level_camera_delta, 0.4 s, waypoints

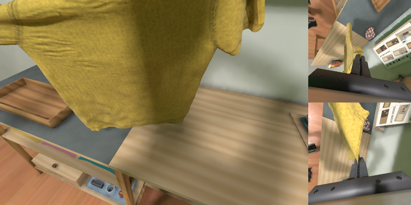R 132 -22 284, -6 85 53, -9 -53 84, 3. L -276 29 243, 43 74 52, -22 -47 86, 4. Base. Head -6 40. Camera 1278, 0 64 77, 100 0 0

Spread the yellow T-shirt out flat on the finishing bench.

R500500501500500500501 L500500501500500500501 B452500499 E500500
